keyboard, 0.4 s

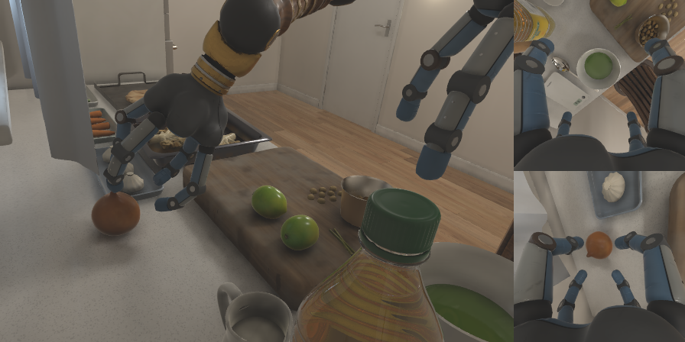R -161 280 509, -55 83 -10, 75 44 -50, 84, tips 0 -52 179, 52 0 179, 0 52 179, -52 0 179. L 245 117 331, 0 100 0, -53 0 85, 195, tips 0 110 179, 110 0 179, 0 -110 179, -110 0 179. Camera 371, 3 45 89, 100 -7 0

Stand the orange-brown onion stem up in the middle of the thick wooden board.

R> a20 f28 s5
